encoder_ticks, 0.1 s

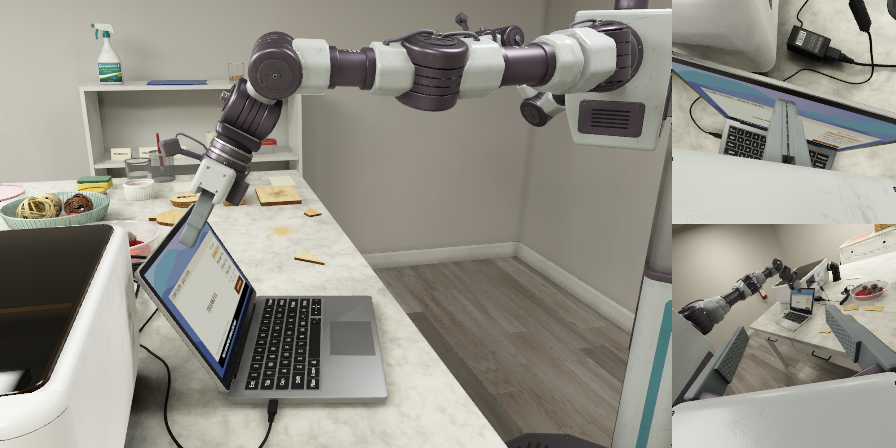R joints 48 42 -7 119 -66 32 -90, 445 -83 430, 2 100 -7, 99 -3 -17, 104. L joints 82 63 -66 29 -64 -24 -103, 526 771 164, 27 41 -87, 57 -80 -20, 0. Torso joints 830. Camera -67 1308 459, 50 -81 -32, -85 -52 1
2593,2528,1973,3398,1295,2406,1020,104,2981,2769,1292,2375,1316,1770,876,0,830

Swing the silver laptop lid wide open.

2594,2528,1972,3397,1295,2406,1020,104,3008,2667,1389,2118,1438,1743,640,0,830
